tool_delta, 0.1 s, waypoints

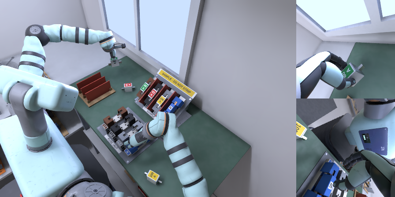R -51 697 371, -13 89 43, -91 7 -42, 45, tips 13 11 105, 18 68 105, 4 68 105. L -198 674 882, 8 99 -9, 25 -11 -96, 23, tips 13 -20 104, 17 -56 105, 4 -56 105. Base. Camera 803, 0 76 66, 100 0 0

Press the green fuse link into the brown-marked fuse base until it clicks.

R537494487494507478501t500500500i500500500m500500500 L489533493498505467486t503474491i500517494m501509497 B500500500
